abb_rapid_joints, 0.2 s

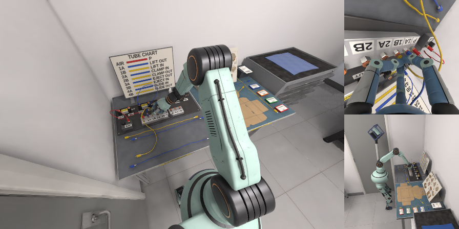R joints 4 45 100 72 48 -139, 552 135 71, 18 69 -70, 17 68 72, 0, tips 0 -3 139, 10 3 143, -10 2 143. Torso joints 315. Base. Head -20 53. Camera 38 184 709, 56 -21 -80, -34 -94 0
MoveAbsJ [4.2,45.3,99.9,71.8,48.2,-139.0], vmax, fine, tool0;
g_MoveTo 0.0;
Set_thumb [0.0,-3.0,139.0];
Set_index [9.7,2.8,143.2];
Set_middle [-10.4,2.4,143.0];
Set_torso [315.2];
Set_base [0.0,0.0,0.0];
Set_head [-20.1,53.1];

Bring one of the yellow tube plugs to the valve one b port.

MoveAbsJ [4.1,45.5,99.8,71.6,48.0,-138.7], vmax, fine, tool0;
g_MoveTo 24.9;
Set_thumb [0.0,11.5,128.5];
Set_index [-20.8,-12.0,116.1];
Set_middle [20.5,-11.6,116.2];
